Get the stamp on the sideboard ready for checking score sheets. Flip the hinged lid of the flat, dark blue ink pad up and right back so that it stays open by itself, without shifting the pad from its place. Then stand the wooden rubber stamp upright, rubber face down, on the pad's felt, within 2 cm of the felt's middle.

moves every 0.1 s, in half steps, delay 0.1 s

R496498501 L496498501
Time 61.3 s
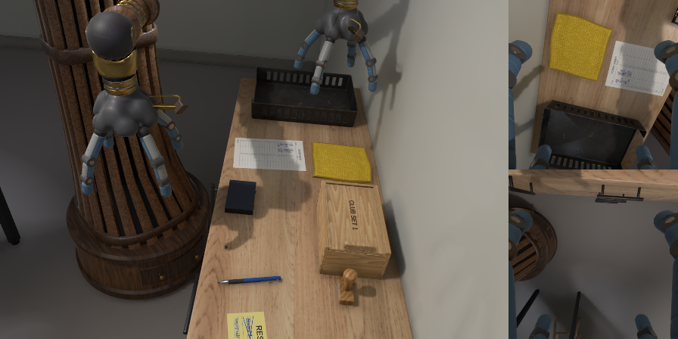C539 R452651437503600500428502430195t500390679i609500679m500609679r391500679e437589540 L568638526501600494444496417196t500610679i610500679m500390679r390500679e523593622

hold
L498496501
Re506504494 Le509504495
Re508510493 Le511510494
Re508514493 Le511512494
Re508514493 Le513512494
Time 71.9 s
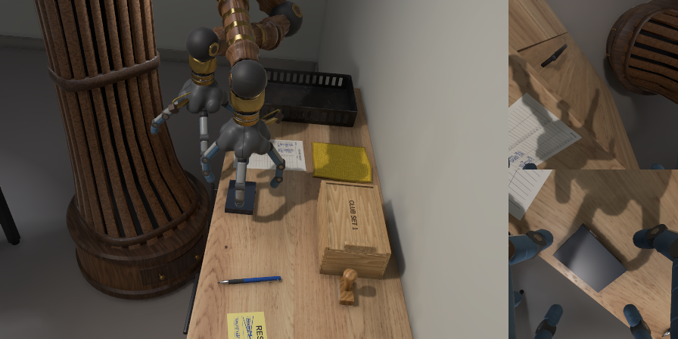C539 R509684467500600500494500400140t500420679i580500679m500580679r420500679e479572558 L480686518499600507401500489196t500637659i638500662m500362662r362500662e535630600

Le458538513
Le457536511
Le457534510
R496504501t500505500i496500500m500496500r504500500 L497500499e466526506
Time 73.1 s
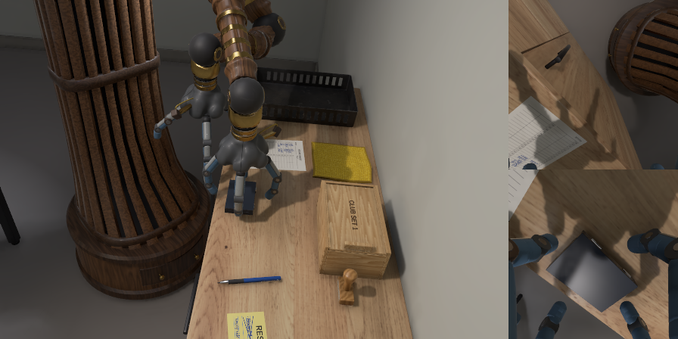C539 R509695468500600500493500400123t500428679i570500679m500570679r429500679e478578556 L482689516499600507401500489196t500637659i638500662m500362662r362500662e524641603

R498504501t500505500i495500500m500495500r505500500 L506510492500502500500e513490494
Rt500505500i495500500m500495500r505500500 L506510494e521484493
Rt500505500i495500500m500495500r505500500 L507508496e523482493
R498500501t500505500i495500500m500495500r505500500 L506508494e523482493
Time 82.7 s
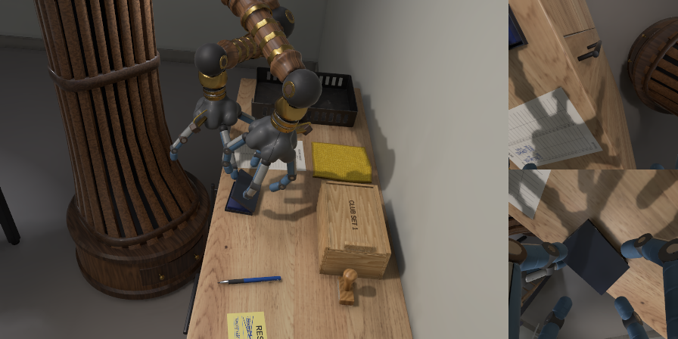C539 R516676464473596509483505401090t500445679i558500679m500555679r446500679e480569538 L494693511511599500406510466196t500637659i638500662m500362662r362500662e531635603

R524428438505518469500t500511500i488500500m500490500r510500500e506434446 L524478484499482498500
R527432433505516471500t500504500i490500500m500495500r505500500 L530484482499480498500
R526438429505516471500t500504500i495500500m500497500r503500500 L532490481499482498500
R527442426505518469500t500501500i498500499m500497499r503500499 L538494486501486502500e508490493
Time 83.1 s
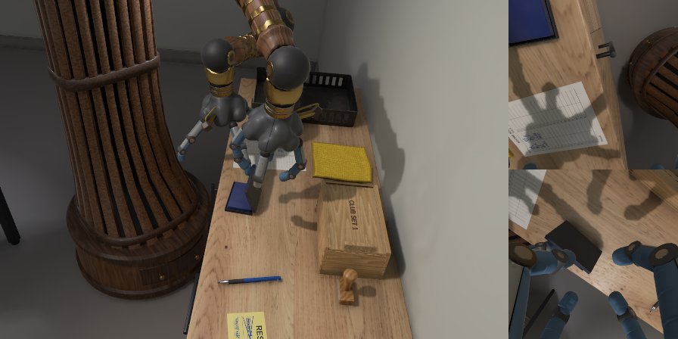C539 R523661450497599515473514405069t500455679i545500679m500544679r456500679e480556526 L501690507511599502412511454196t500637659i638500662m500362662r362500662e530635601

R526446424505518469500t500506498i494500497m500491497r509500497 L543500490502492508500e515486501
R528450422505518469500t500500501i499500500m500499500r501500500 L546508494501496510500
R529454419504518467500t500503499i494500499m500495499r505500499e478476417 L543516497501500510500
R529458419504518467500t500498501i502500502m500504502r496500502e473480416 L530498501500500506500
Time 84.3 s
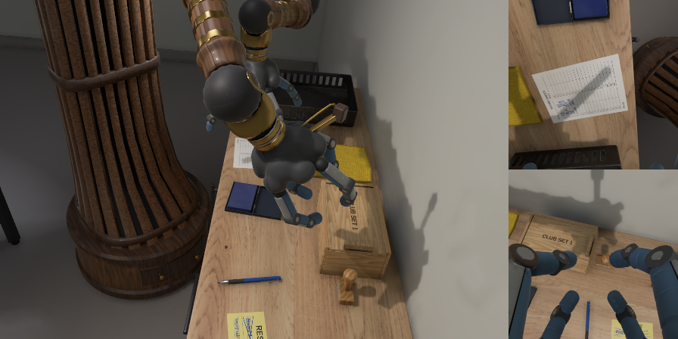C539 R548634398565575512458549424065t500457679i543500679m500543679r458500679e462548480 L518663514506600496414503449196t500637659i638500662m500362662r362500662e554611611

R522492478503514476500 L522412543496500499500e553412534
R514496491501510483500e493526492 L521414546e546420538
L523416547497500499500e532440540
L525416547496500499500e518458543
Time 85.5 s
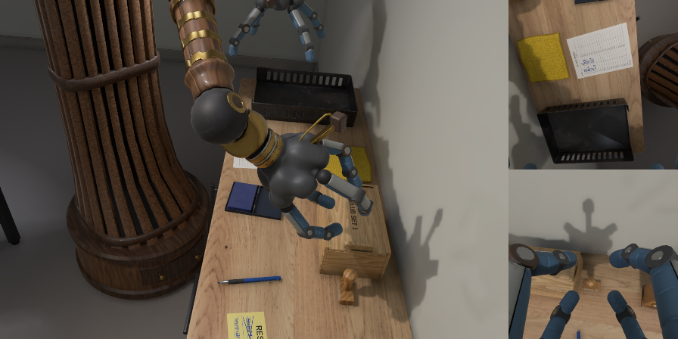C539 R553632392576564507459556428066t500457679i543500679m500543679r458500679e461551479 L530625533508599489414501449196t500637659i638500662m500362662r362500662e569578632

hold
R497496503
R495496506 L494498502
hold
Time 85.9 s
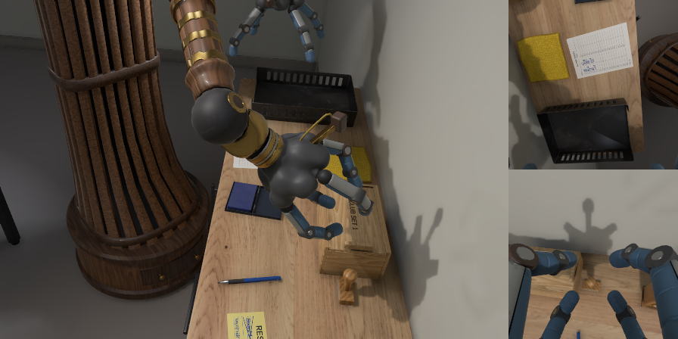C539 R553632393576564507459556428066t500457679i543500679m500543679r458500679e461550479 L530625534508599489414501449196t500637659i638500662m500362662r362500662e569578632

hold
hold
R496500499 L498500501
R496508501e493522490 L498508501e501508496
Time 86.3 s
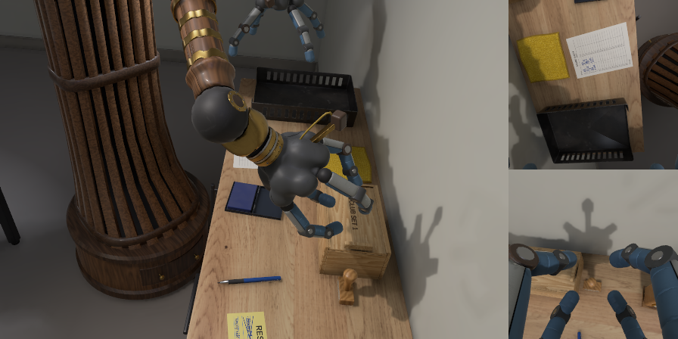C539 R553632393576564507459556428066t500457679i543500679m500543679r458500679e461550479 L530625534508599489414501449196t500637659i638500662m500362662r362500662e569578632

R496518501e493534490 L496518501e501520496
R496530501e493546492 L496530499e501534496
R496540501e493554490 L497540499e499544496
R496550501e492562488 L498550501e497550499
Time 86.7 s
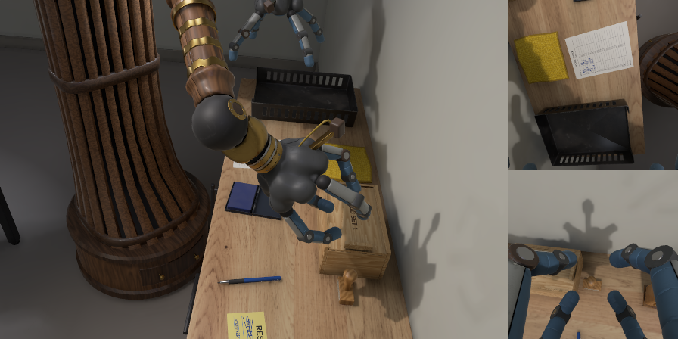C539 R553638393576564507459556428066t500457679i543500679m500543679r458500679e461557479 L530631534508599489414501449196t500637659i638500662m500362662r362500662e569585632

R496546501e492560488 L496548501e499548498
R494544502e493558490 L496544499e499546496
R494538502e493552492 L496538499e501542496
R496540501e493554490 L496540501e499542498
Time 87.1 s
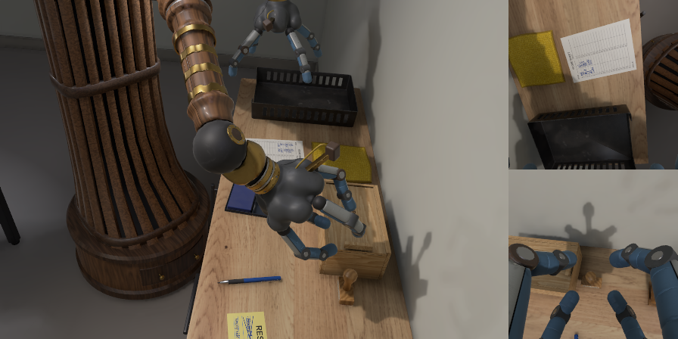C539 R553649393576564507459556428066t500457679i543500679m500543679r458500679e461567479 L530641534508599489414501449196t500637659i638500662m500362662r362500662e569595632

R496538501e493554490 L496538501e499540498
R496534501e493550490 L496534501e501538496
R496534501e493550492 L498536501e501540496
R496540501e493556490 L498540501e501544496
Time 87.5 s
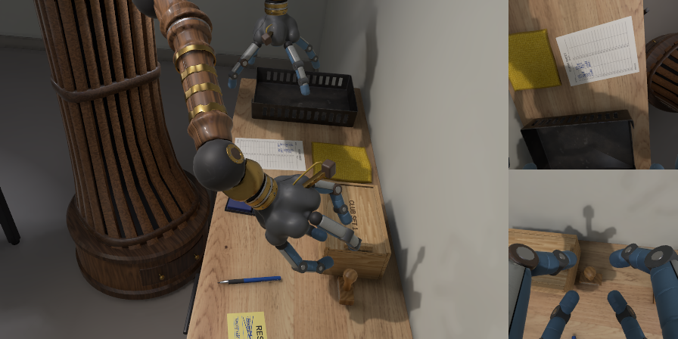C539 R553657393576564507459556428066t500457679i543500679m500543679r458500679e461576479 L530650534508599489414502449196t500637659i638500662m500362662r362500662e569603633

R496542501e493556490 L498542501e499546496
R496540501e493554490 L496542499e499544496
R496534501e493550492 L496536499e501538496
R496536501e493552492 L496536501e501540496
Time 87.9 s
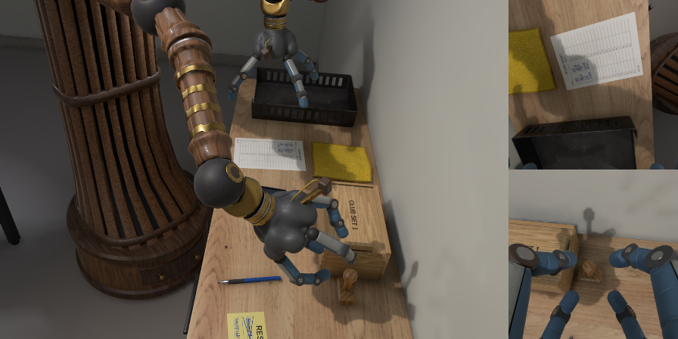C539 R553666393576564507459556428066t500457679i543500679m500543679r458500679e461585479 L530659534508599489414501449196t500637659i638500662m500362662r362500662e569612632

R496536501e493552492 L496536501e501542496
R496530501e496548493 L498530501e503538495
R496518501e496536493 L498520501e501528496
R496508501
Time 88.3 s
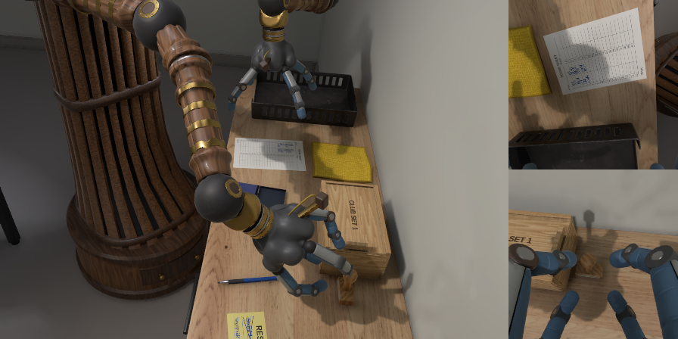C539 R553674393576564507459556428066t500457679i543500679m500543679r458500679e462593479 L530667534508599489414501449196t500637659i638500662m500362662r362500662e569620632

hold
hold
hold
L497500499
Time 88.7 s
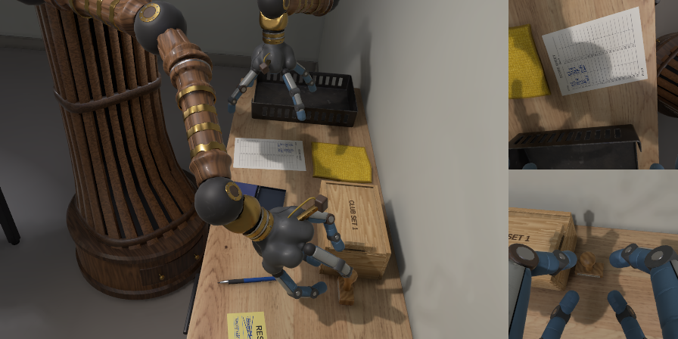C539 R553674393576564507459556428066t500457679i543500679m500543679r458500679e461593479 L530667534508599489414501449196t500637659i638500662m500362662r362500662e569620632

R498500501t500502500i497500500m500497500r502500500
R509510503501498497500t500504500i495500500m500494500r505500500
R524522503t500504500i495500500
R530532503501496496500t500504500i494500500m500494500r505500500
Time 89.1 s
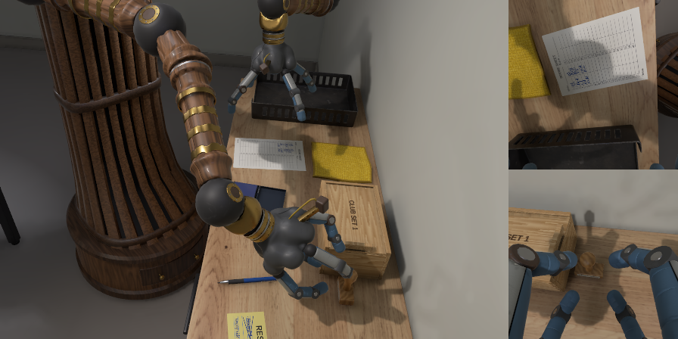C539 R555676393577563508460557428060t500460679i540500679m500539679r460500679e460597477 L530667534508599489414501449196t500637659i638500662m500362662r362500662e569620632

R531530505t500504500i494500500m500494500r505500500
R527526506501498496500t500504500i494500500m500494500r505500500
R523520507t500504500i494500500m500494500r505500500
R515514508t500504500i494500500m500494500r505500500
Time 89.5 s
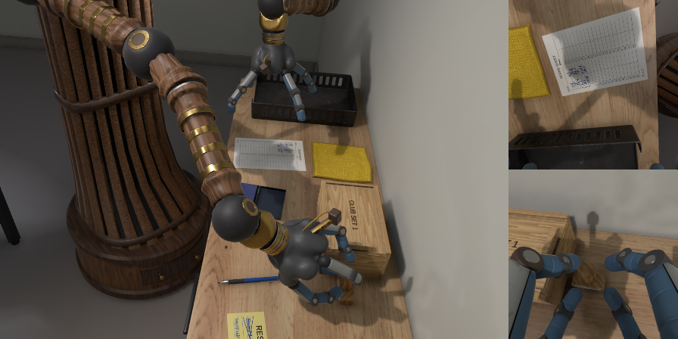C539 R563683394578562510463558428048t500465679i533500679m500532679r466500679e453608470 L530667534508599489414501449196t500637659i638500662m500362662r362500662e569620632

R507506510t500504500i494500500m500494500r505500500
R501502510t500504500i494500499m500494499r505500500
R499500509t500504501i494500500m500494500r505500500
R496500508t500504500i494500500m500494500r505500500
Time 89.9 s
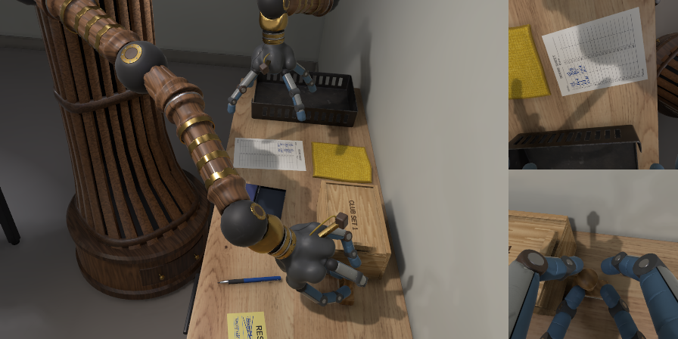C539 R565685395578562510463558428038t500469679i527500679m500527679r471500679e452610470 L530667534508599489414501449196t500637659i638500662m500362662r362500662e569620632

R494498508t500505500i495500500m500495500r505500500
Rt500506500i494500500m500494500r506500500
R495496506t500505500i494500500m500494500r506500500
Rt500505500i497500500m500494500r501500500
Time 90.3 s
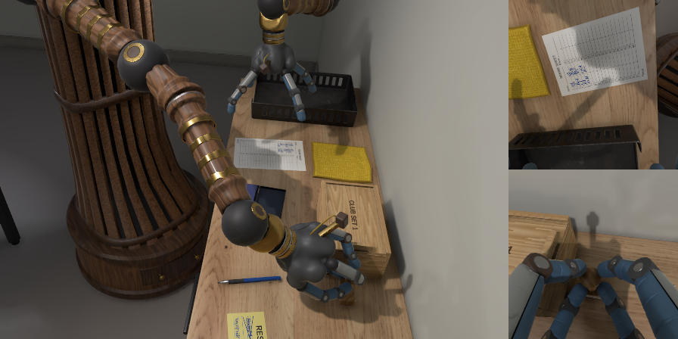C539 R566685395578561510463558428024t500476679i521500680m500520679r476500680e453610471 L530667534508599489414501449196t500637659i638500662m500362662r362500662e569620632

Rt500501500i497500499m500498499r503500499
Rt500506497i490500495m500492495r509500495
Rt500510494i484500491m500486491r516500492
Rt500514492i479500488m500482489r520500489
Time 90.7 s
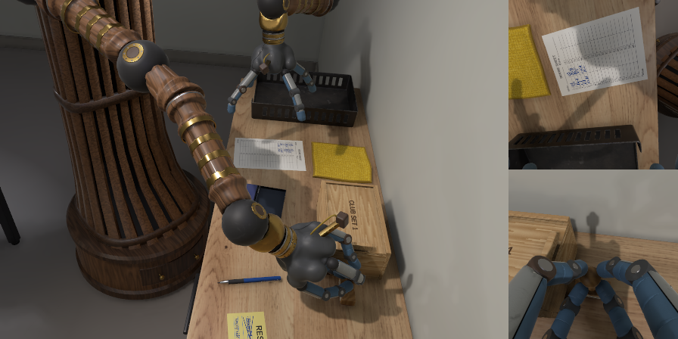C539 R566685395578561510463558428022t500476680i520500680m500518679r477500680e453610470 L530667534508599489414501449196t500637659i638500662m500362662r362500662e569620632

Rt500513493
R494498506i481500489
R492498507
Rm499484491
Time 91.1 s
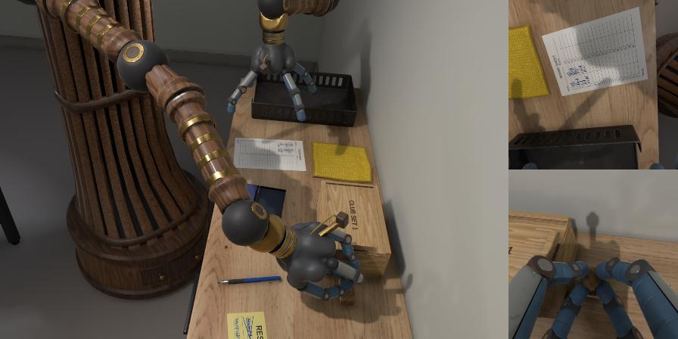C539 R566685396578561510463558428019t500478679i519500679m500516678r479500679e453610471 L530667534508599489414501449196t500637659i638500662m500362662r362500662e569620632

hold
hold
R484484501
R473470500500502500500
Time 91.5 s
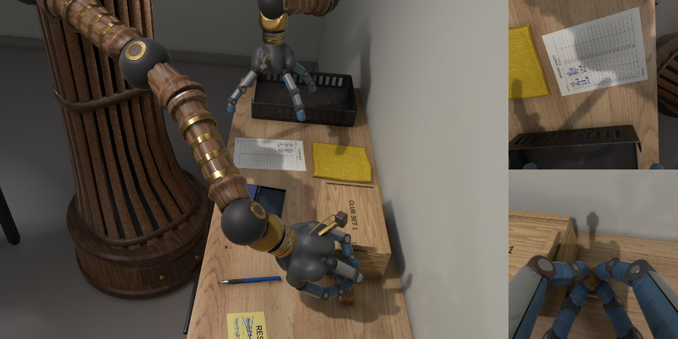C539 R565685396578561510463558428018t500478678i518499679m500516678r479500679e455608473 L530667534508599489414501449196t500637659i638500662m500362662r362500662e569620632

R457460503t500507496i487501493m500490494r510499495
R447454506501502502500t500503499m500492495r508501496
R438450509t500495505i504502504m500505505r495501505e528450535
R431456520500502500500t500497504i502502503m500503504r497501504
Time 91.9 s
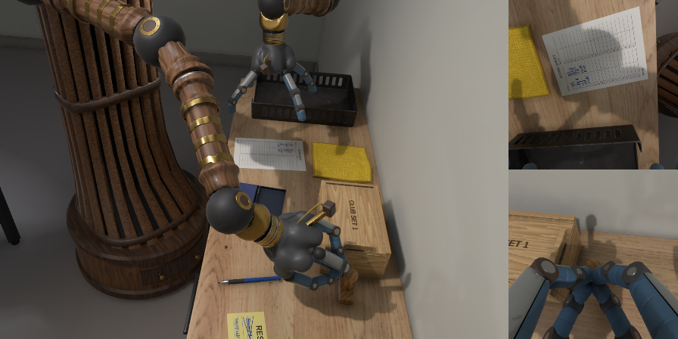C539 R556676396578561509462558428003t500486675i511498675m500509675r488499675e463594482 L530667534508599489414501449196t500637659i638500662m500362662r362500662e569620632

R424462532500502500500t500499503i500501503m500501504r498501504
R423468549t500504501i497500501m501497501r503501501
R428474557503500501500t500505500i496500500m501495500r504501500e522454550
R455486537t500505500i494500500m501494500r506500500e508470527
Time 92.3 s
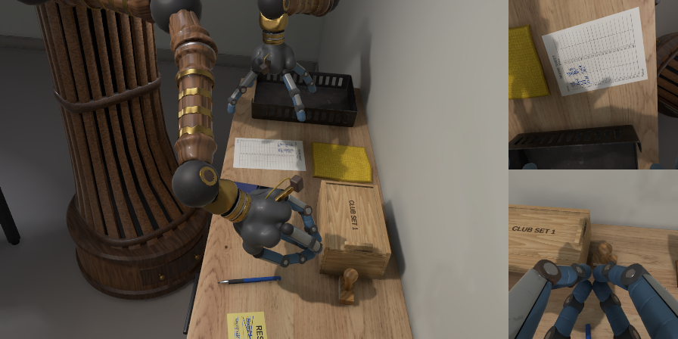C539 R542670403579561507461558429008t500484679i513500679m499512680r485500679e469584493 L530667534508599489414501449196t500637659i638500662m500362662r362500662e569620632

R483496512501500502500t500506500i494501499m500494499r506500500e501496502
Rt500506499m500495498r507500499
Rt500507499r507501498
Rt500506497i489500495m500490495r510500495
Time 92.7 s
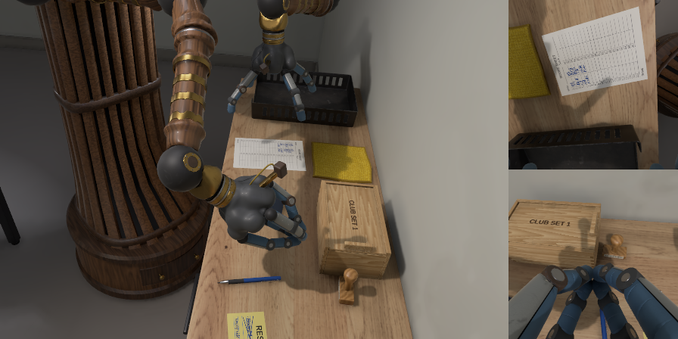C539 R537668408578562507461558429003t500488681i512500681m500511681r488500681e471580497 L530667534508599489414501449196t500637659i638500662m500362662r362500662e569621632

hold
R499498498t500504496i491500495m500492495r508500495
R508502487t500491501i504500498m500504498r495500498
R514506477t500482500i520499500m500522498r479500499
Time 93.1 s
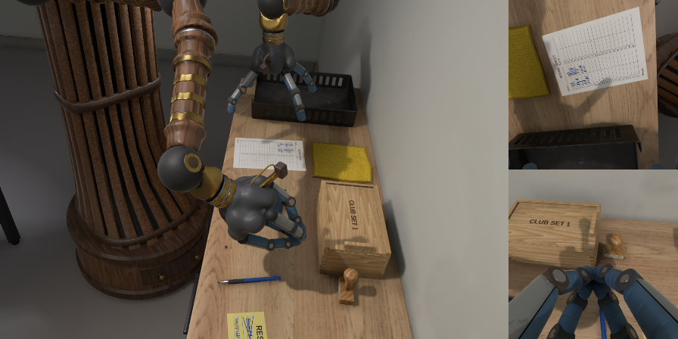C539 R538668407578562507461558429003t500488680i511500681m500511681r488500681e470581496 L530667534508599489414501449196t500637659i638500662m500362662r362500662e569621632

R517508474t500477499i529499498m500528499r478500498
R519506473t500480499i524500499m500525500r476500500
R521506474t500487499i515501499
R519508475499500498500
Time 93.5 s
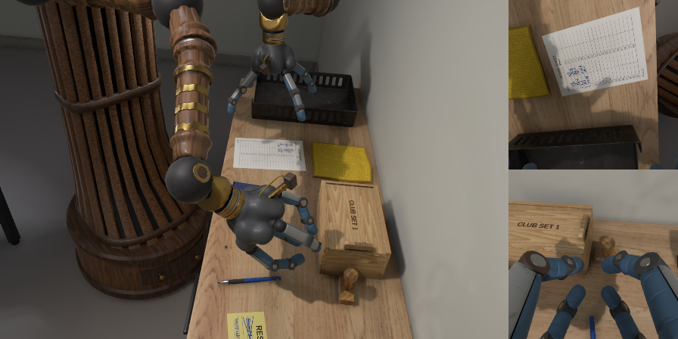C539 R542670401578562508461559429052t500464679i536499679m500536679r466500679e468586490 L530667534508599489414501449196t500637659i638500662m500362662r362500662e569621632

R520508477
R522510478
R526510481i501500500e480530462
R524512484
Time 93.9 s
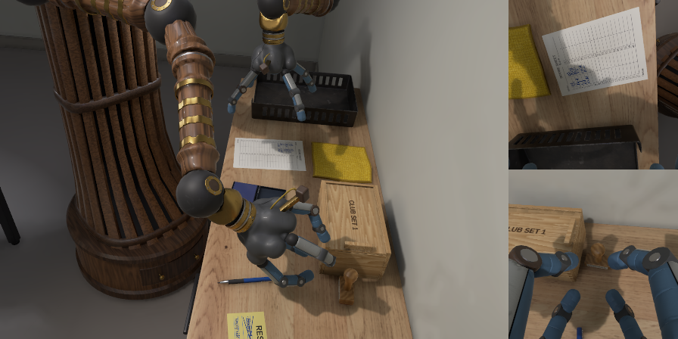C539 R548673396578562508461559429060t500460679i539500679m500539679r460500679e464592484 L530667534508599489414501449196t500637659i638500662m500362662r362500662e569621632

R523514486
R522516491500498500500
R522514495
R516510499
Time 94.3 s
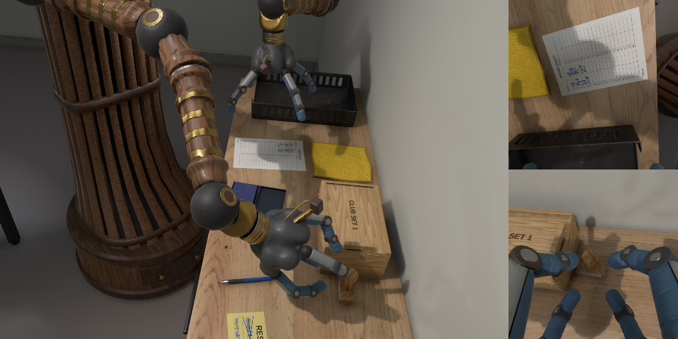C539 R554677393578562509462559429060t500460679i540500679m500539679r460500679e460598478 L530667534508599489414501449196t500637659i638500662m500362662r362500662e569621632

R511508503
R505504503
R501500502
hold
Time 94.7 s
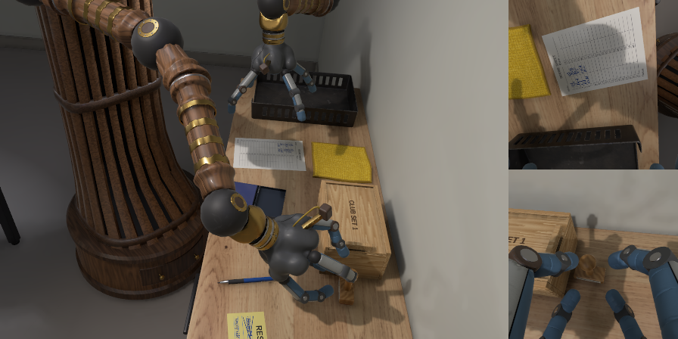C539 R557679393578562509462559429060t500460679i540500679m500539679r460500679e460600477 L530667534508599489414501449196t500637659i638500662m500362662r362500662e569621632

hold
hold
hold
hold
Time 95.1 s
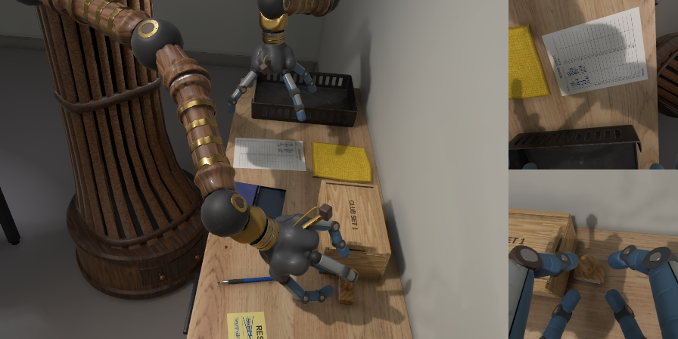C539 R557679393578562509462559429060t500460679i540500679m500539679r460500679e460600477 L530667534508599489414501449196t500637659i638500662m500362662r362500662e569621632

R497496499
hold
hold
hold
